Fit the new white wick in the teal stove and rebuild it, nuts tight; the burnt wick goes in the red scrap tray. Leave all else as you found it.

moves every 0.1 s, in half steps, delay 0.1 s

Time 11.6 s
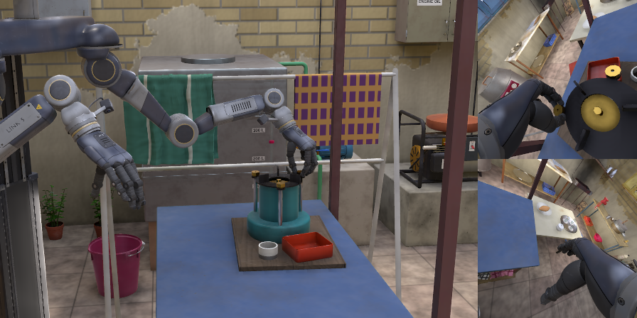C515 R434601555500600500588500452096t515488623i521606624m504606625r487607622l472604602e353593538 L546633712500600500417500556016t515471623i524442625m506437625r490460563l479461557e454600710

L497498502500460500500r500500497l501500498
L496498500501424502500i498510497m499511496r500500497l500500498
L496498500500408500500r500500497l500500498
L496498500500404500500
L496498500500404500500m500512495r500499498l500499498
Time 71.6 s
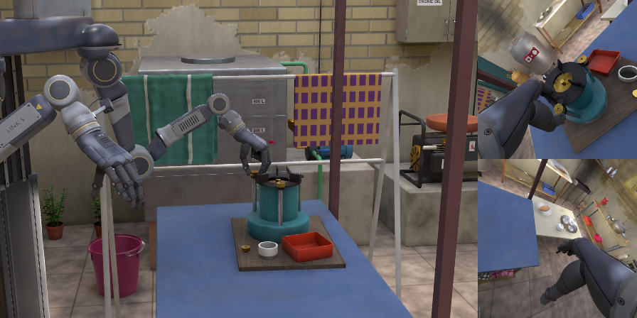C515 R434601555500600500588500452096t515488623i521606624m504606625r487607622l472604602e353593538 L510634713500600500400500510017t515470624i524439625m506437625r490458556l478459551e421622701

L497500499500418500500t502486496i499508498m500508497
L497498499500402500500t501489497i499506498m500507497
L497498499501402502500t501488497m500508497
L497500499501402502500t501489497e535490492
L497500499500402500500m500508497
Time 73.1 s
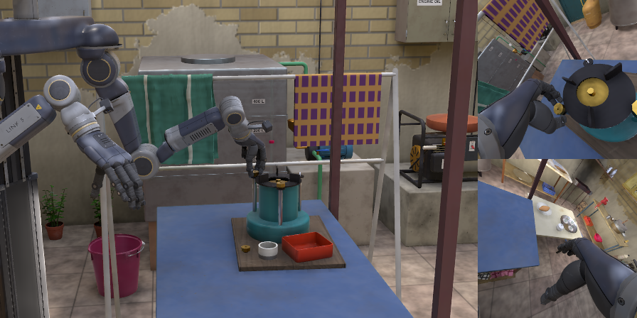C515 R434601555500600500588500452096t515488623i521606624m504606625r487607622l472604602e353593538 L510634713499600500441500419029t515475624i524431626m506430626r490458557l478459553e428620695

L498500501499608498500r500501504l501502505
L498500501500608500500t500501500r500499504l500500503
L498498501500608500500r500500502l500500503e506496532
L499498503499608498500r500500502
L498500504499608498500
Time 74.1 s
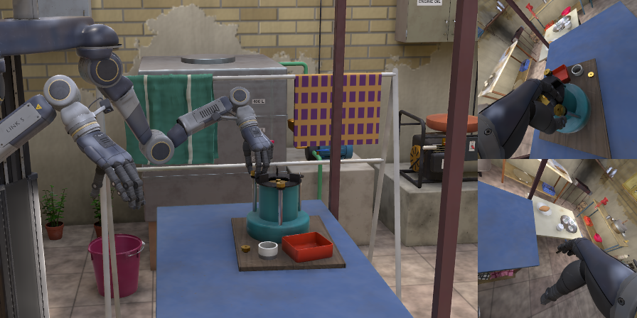C515 R434601555500600500588500452096t515488623i521606624m504606625r487607622l472604602e353593538 L510634713500600500456500590031t515476624i523430625m506430626r490460565l479461559e435613714

L498498501499560498500t500496500i500505500m500506499
L497498499i500505500
Lt500497500i500505500m501504500
Lt500501500i500505500m501504500
Li500505500m500504500
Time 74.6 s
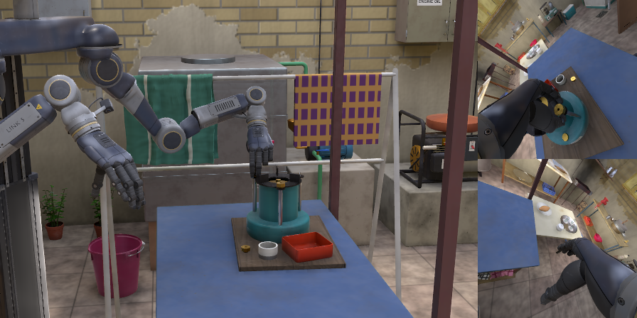C515 R434601555500600500588500452096t515488623i521606624m504606625r487607622l472604602e353593538 L510633713501600500492500600021t514473624i523436626m506437625r490460566l479461559e443605719

L497500499500490500500i500506500m500499500
L498500501500452500500t501495499i500501499m500501499
L498498501502414499500t502489498i500502499m500502499r500500498l500500498
L497498502500396500500m500504499r500500497
L497498499500392500500t501490498i499504499l501500497
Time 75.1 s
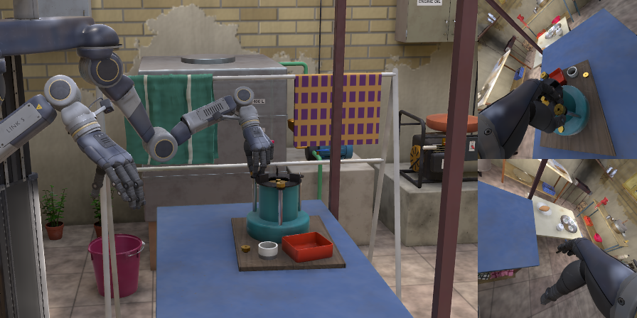C515 R434601555500600500588500452096t515488623i521606624m504606625r487607622l472604602e353593538 L510634713501600500449500586019t515472624i524438626m507438625r490460565l479461559e437612715

L496498498500392500500i499506498m499505498r500500497
L498498497500394500500t501490498m499506498r500500497l501499497
L499498498500394500500t502490498
L497498499500394500500r500500497l500500498
L497498499501392502500l500500498
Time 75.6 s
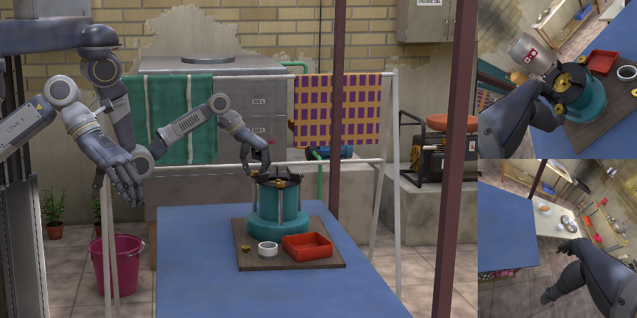C515 R434601555500600500588500452096t515488623i521606624m504606625r487607622l472604602e353593538 L510633713500600500400500501018t514471624i524438625m506438625r490460561l479460555e421622701

L497500499501392502500r500499497l500500498e509498485
L497500499503392501500
L497498499503392501500i498507498r500499498l500499498
L499498498501392502500
L499498498500400500500t501493498i499505498m500504498
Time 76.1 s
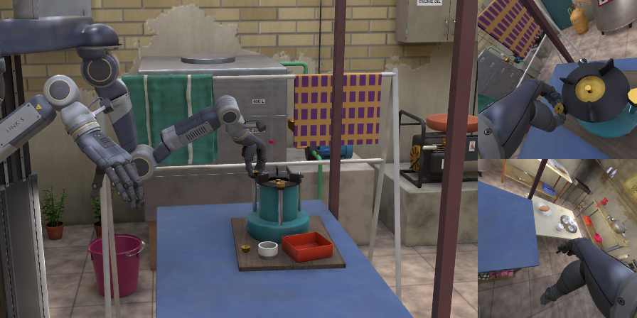C515 R434601555500600500588500452096t515488623i521606624m504606625r487607622l472604602e353593538 L510633713500600500447500415018t515471624i524437626m506438625r490459557l479460552e425621696

L497498499502440499500t500498499i500502499m500501499l500500501
L497498499500480500500t500501500i501499500m500499500r500500501l500501501
Lt500502500i500498500m500498500
Lt500503500i500497500m500497500
Lt500504500i500496500m500496500
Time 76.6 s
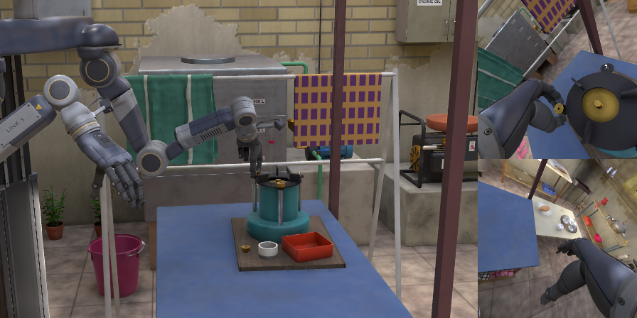C515 R434601555500600500588500452096t515488623i521606624m504606625r487607622l472604602e353593538 L510633713500600500482500402022t515473624i524435626m506436625r491459558l478460552e435617693

Li500494500m500494500r500501504l500500502
L498498501500502500500i500496500l500499504
L498500501500534500500l501501505
L500500500500576500500r500500502
L497500499500600500500r500500502l501501503
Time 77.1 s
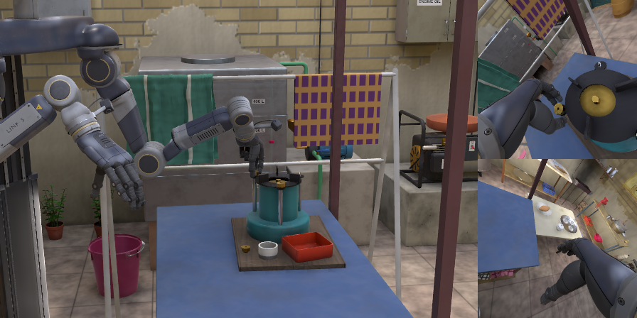C515 R434601555500600500588500452096t515488623i521606624m504606625r487607622l472604602e353593538 L510634713499600500464500407031t514476624i524430625m506430625r491460562l479461557e433618694

L497498499499608498500l500500502
L498498501499608498500r499500502e455512522
L498500501499608498500r499500502l500500501
L498500501500608500500
L498498501500608500500r500500502
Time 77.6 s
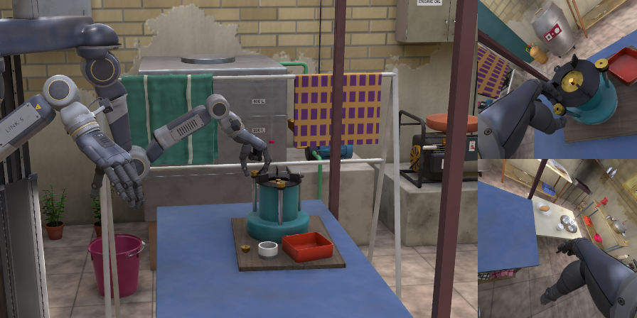C515 R434601555500600500588500452096t515488623i521606624m504606625r487607622l472604602e353593538 L510634713499600500402499482031t514476624i524430625m506430625r490460565l479461559e419622699

L499498503499608498500
L499500503497608499500
L498500501498608501500
L498498501500608500500
L497498502500608500500
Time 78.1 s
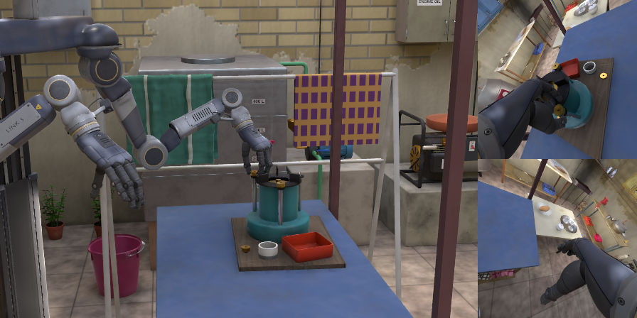C515 R434601555500600500588500452096t515488623i521606624m504606625r487607622l472604602e353593538 L510634713500600501433499575031t514476624i524430625m506430625r490460566l479461560e430617710

L496498500500608500500t501499500i499502500m500502500
L496496500499574498500t501496500i499505500m500505500
L498496501497530499500i500505500
Lt500496500i500505500m500505500
L497498499500498500500t500501500i500505500m500505500
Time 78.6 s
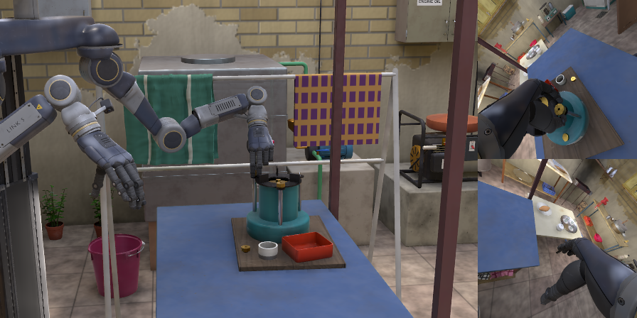C515 R434601555500600500588500452096t515488623i521606624m504606625r487607622l472604602e353593538 L510633713500600499492501600024t515474624i524434625m506434625r490460566l479461560e443605719

Li500505500m500505500
L497500499502496499500i500506500m500505500
L497500499502466499500t500499500i500501500m500501500
L498500501500424500500t500494499i499502499m500502499r500500499l500500499
L498500501500398500500t501489498i499503498m500503498r500500497l500500498e435556465
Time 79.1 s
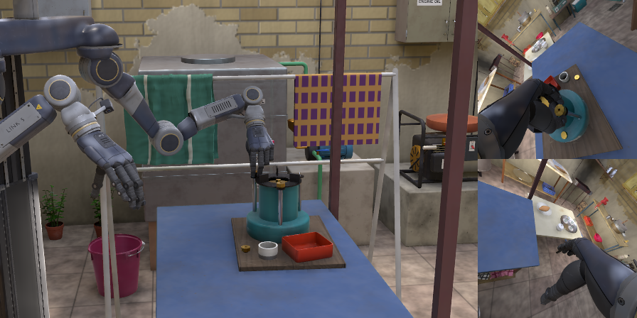C515 R434601555500600500588500452096t515488623i521606624m504606625r487607622l472604602e353593538 L510633713500600500473500596021t515475624i524439626m506439626r490460566l479461560e441607718

L498498501500392500500t501488497i499505498m500505497l501500497
L497498499500392500500r500500497
L497498499500394500500t501490498i499507499m500507498r500500497l501499497
L497498499500394500500i499507498m500507498r500500497
L497498499500392500500r500500497l500500498
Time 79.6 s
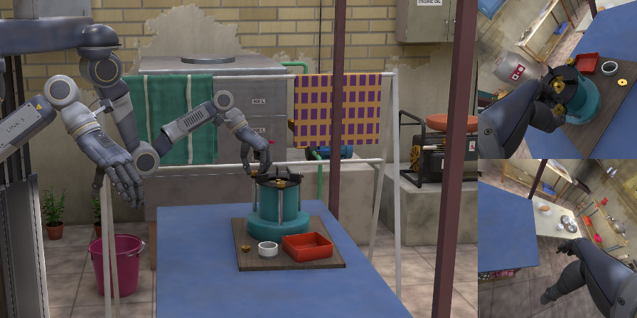C515 R434601555500600500588500452096t515488623i521606624m504606625r487607622l472604602e353593538 L511633713500600500404500528018t515472624i524440626m506438625r490460562l479460556e424620706

L496498498500392500500i499506498r500500497l500500498
L496498498500394500500
L496498498501394502500r500499497l500499498
L496498498501392502500
L498498497501392502500
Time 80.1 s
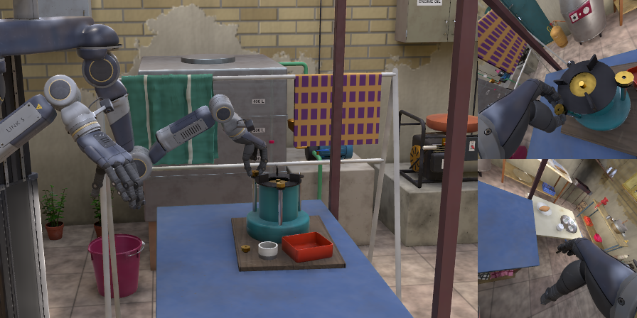C515 R434601555500600500588500452096t515488623i521606624m504606625r487607622l472604602e353593538 L510633714500600500426500433018t515472624i524439626m506438626r490460558l479460553e422622697

L498498497501394502500t501491498i499506498r500499499l500499499e576468485
L498498497501424502500t501496499i500503499m500503499
Lt500501500i500499500m500499500r500500501l500500501
Lt500502500i500498500m500498500r500501501l500501501
Lt500503500i500497500m500497500
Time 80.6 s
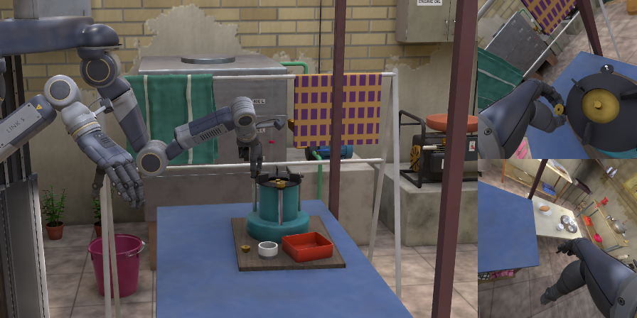C515 R434601555500600500588500452096t515488623i521606624m504606625r487607622l472604602e353593538 L510633714500600500482500402020t515473624i524438626m506437626r490459557l478459552e435617694

L498500497499534503500t500504500i500496500m500497500
L499500498498578501500t500504500i499492499m500493499r500500502l500500502
L497500502500602500500t500501500i499494500m500494499l500500503
L497498502500608500500i500496500m500497499r500499504l501501503
L497498499500608500500r500500503l500500502
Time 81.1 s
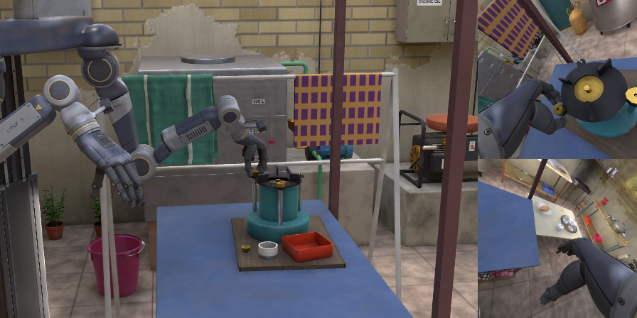C515 R434601555500600500588500452096t515488623i521606624m504606625r487607622l472604602e353593538 L510633713499600500430499429032t515477624i523430625m506429625r490460560l478460555e426621696

L498498501499606498500m500501500l500500502
L498500501499608498500r500500502l500500502
L498500501499608498500r500500502
L498500501500608500500l501500502e536482546
L498500501500608500500r500500502
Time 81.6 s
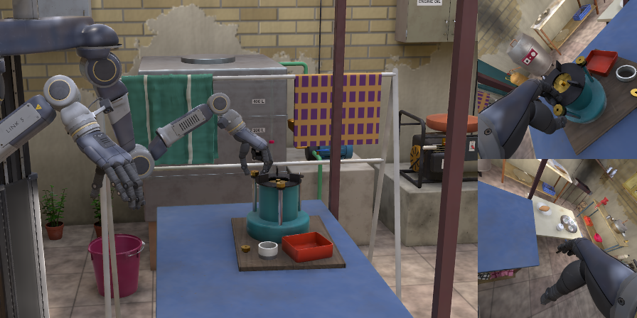C515 R434601555500600500588500452096t515488623i521606624m504606625r487607622l472604602e353593538 L510633713500600501403500523031t515476624i524430626m506430625r490460564l478460558e421622702

L498498504498608501500r500500502
L498498501498608501500l500501501
L498498501500608500500
L497498502500606500500t500499500i500502500m500501500
L496498500498574501500t500495500i500506500m500505500
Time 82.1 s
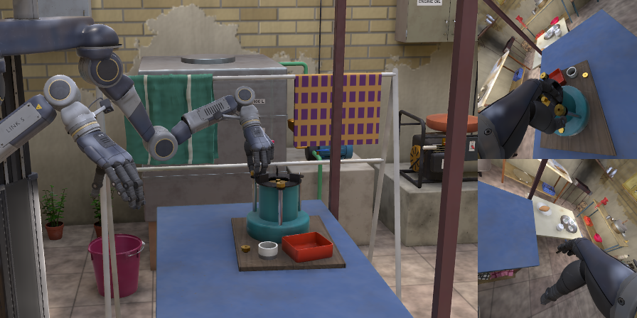C515 R434601555500600500588500452096t515488623i521606624m504606625r487607622l472604602e353593538 L511633713500600501469499595031t515476624i524430626m506430625r491460566l479461560e437611716

L497498499500530500500
Lt500496500i500506500m500505500
Lt500501500i500506500m500505500
Li500506500m500505500
L497498499500496500500i500501500m500505500
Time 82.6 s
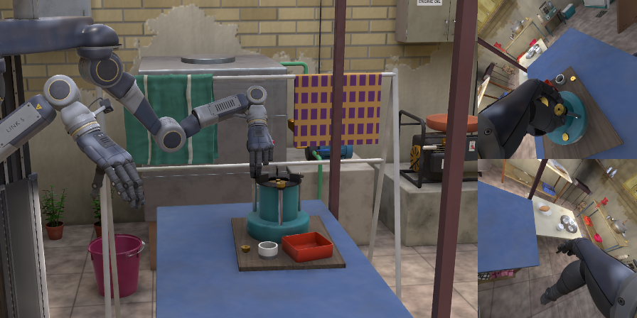C515 R434601555500600500588500452096t515488623i521606624m504606625r487607622l472604602e353593538 L510633713500600500492500600021t515474624i524437626m506437625r491460566l478461560e443605720

L498498501500464500500m500505500
L498500501500422500500t501498500i499503499m500501500
L496498500499400498500t501493499i499506499m500502499r500500499l500500499
L496498500499394498500t501489498i499508498m500503498r500500497l501500497
L497498499500392500500t502487497m500505497
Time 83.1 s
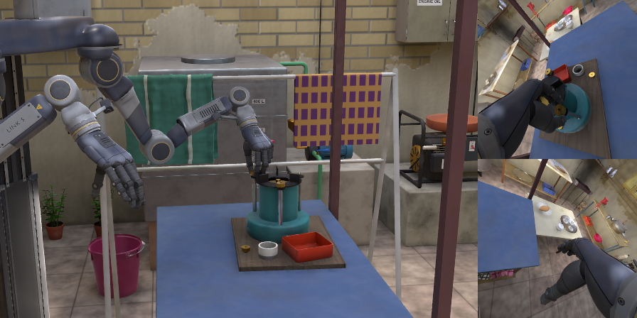C515 R434601555500600500588500452096t515488623i521606624m504606625r487607622l472604602e353593538 L511633713500600500438500578019t514474624i524439626m506439626r491460565l478461559e434613714

L497498499500392500500t503489497r500500497l501499497
L496498498500394500500m499506497r499500497l501499497
L496498498500394500500i498508498
L496498498501392502500r500500497l500500498
L496498498503392501500
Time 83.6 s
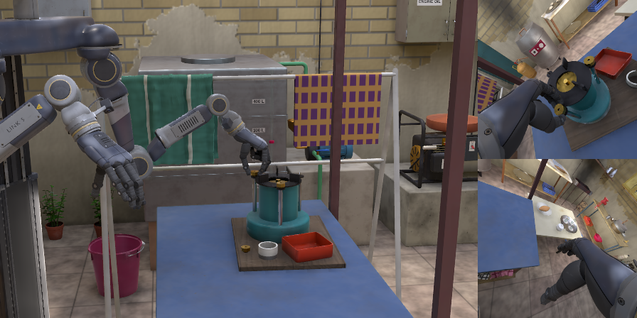C515 R434601555500600500588500452096t515488623i521606624m504606625r487607622l472604602e353593538 L510633713500600499401500487018t514472624i524439626m506439625r490460561l479460555e420622701

L498498497503394501500i498509497r500499497l500500498e523494488
L498498497501394502500
L498498497501392502500
L498498497501394502500t502491498i499508497m500505498r500499499l500499499
L497496495503426501500t501496499i500503499m500502499
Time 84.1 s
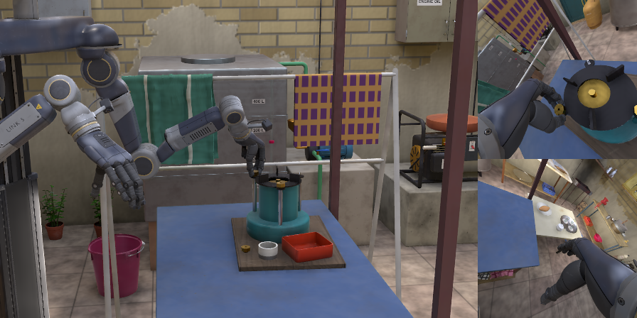C515 R434601555500600500588500452096t515488623i521606624m504606625r487607622l472604602e353593538 L510633714500600500459500409018t514472624i523439626m506440625r490459557l479460552e428620696

L497496495501468502500t501500500i500499500m500499500r500500501l500500501
Lt500502500i500498500m500498500r500501501l500501501
Lt500503500i499497500m500498500
L499498498500502500500t500504500i499497500m500497500
Lt501504500i499491499m500493499r500500502l500500502
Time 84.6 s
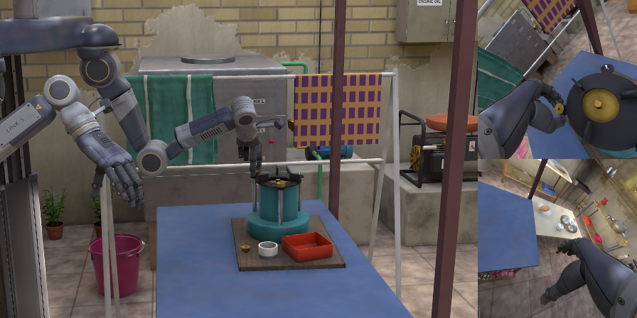C515 R434601555500600500588500452096t515488623i521606624m504606625r487607622l472604602e353593538 L510633713500600500482500402024t514475624i524435626m506436625r490459558l478460553e435617694

Lt501501500i500493499m500493499l501501504
L499500498500518500500i501496499m500495500r500499504l501500503
L500500500500560500500i501500500m500499501r500500504
L498500501500594500500i500501500l500500502
L496498500500606500500i500501500l500501502
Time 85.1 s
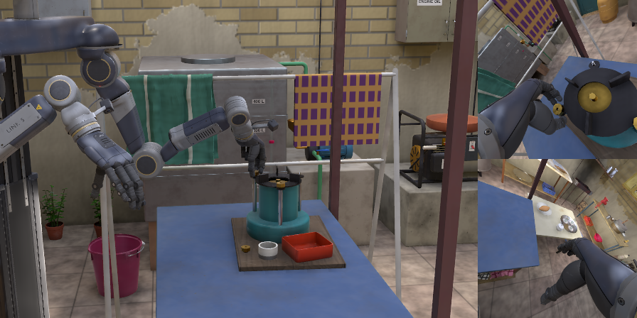C515 R434601555500600500588500452096t515488623i521606624m504606625r487607622l472604602e353593538 L511633713500600500453500412032t515476624i524429625m506429625r491459563l479460556e431619695

L496498500500608500500r499500502l500500502
L498500501500608500500l500500502e467508523
L500500500499608498500r500500502
L500500500499608498500
L499498503499608498500
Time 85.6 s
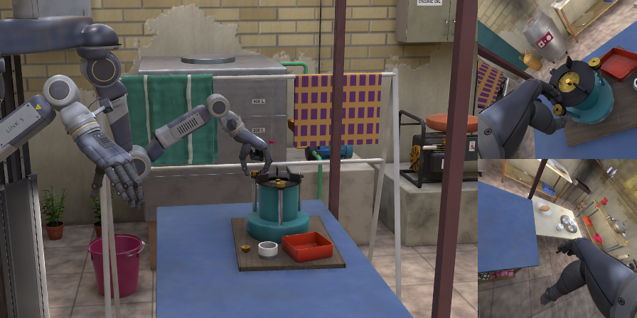C515 R434601555500600500588500452096t515488623i521606624m504606625r487607622l472604602e353593538 L510633712500600500400500494031t515476624i524430625m506430626r490459565l478461559e420622700

L498498504500608500500
L497498502500608500500
L498498501498608501500
L498498501498608501500
L498498501500608500500
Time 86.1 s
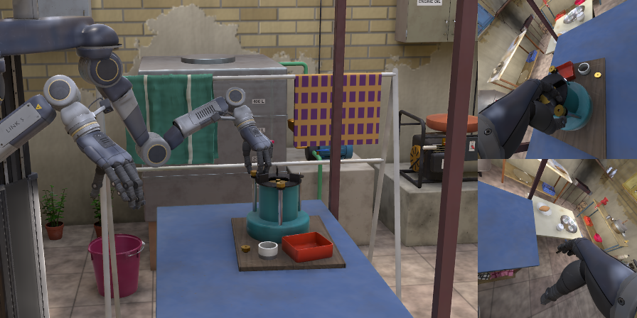C515 R434601555500600500588500452096t515488623i521606624m504606625r487607622l472604602e353593538 L511633713500600500443499582031t515476624i524430625m506430626r490460566l478461560e432615712

L497498502499590498500t500496501i500505500m501506500
L496498500499548498500
Lt500496500i500505500m500506500
L497498499500500500500t500500499i500505500m500506500
Li500505500m500506500
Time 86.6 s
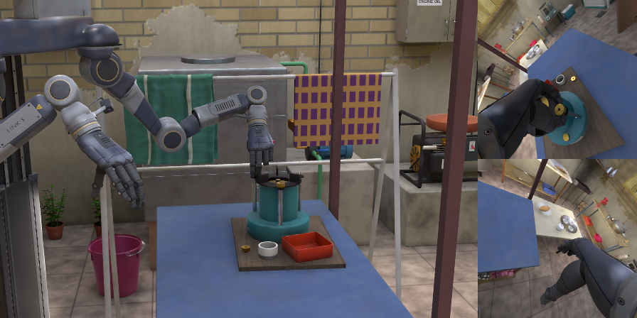C515 R434601555500600500588500452096t515488623i521606624m504606625r487607622l472604602e353593538 L510633713501600500492500600023t515474625i524435625m506436626r490460566l478461560e443605719

L499498498500498500500i500505500m500506500
L497500499500480500500i500505500m500500499
L498500501500440500500i500506500
L498498501500406500500t501495499i499501499m500504498
L496498500500394500500t501491498i499502498m499507498r500500498l501500498
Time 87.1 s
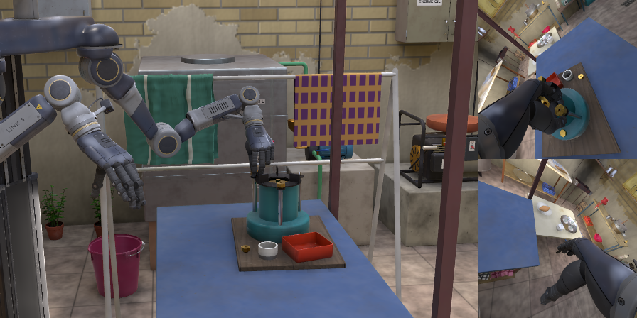C515 R434601555500600500588500452096t515488623i521606624m504606625r487607622l472604602e353593538 L511633713500600500462500593021t515476624i525441626m507439625r490460566l478461560e440609717

L496498500500392500500t501487498i498504498m499508498r500500497
L497498499500392500500t501489498l501500497
L497498499500394500500m500508497r500500497
L496498498500394500500i499505498r500500497l501500497
L496500498501392502500e473512472
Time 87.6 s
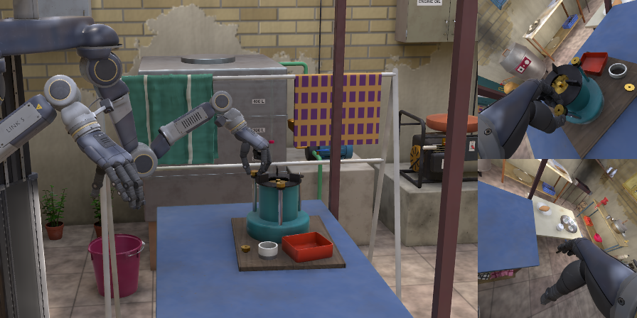C515 R434601555500600500588500452096t515488623i521606624m504606625r487607622l472604602e353593538 L511633713500600500401500516018t515473624i523440625m506440626r490460562l479461556e423621704

L496500498501392502500r500500497l500500498
L495498496500394500500m500509496l500500498
L497498495500394500500
L497500495501392502500t501491498r499499498l500499498
L497498495501392502500
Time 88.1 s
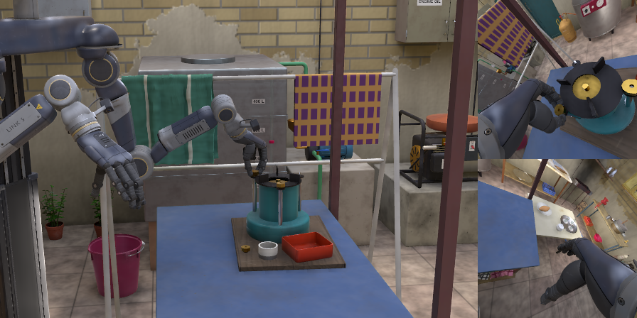C515 R434601555500600500588500452096t515488623i521606624m504606625r487607622l472604602e353593538 L511633714501600499435500424018t515473624i523440625m507439626r491460559l479461553e423621697

L498498494501410502500t501495499i500503499m500505498r500500499
L498498494501452502500t500499500i500501500m500501500r501501501l500501501
Lt500501500i500499500m500499500l500501501
Lt500503500i500497500m500498500r500500501
L500498496499520503500t500504500i500496500m500497500
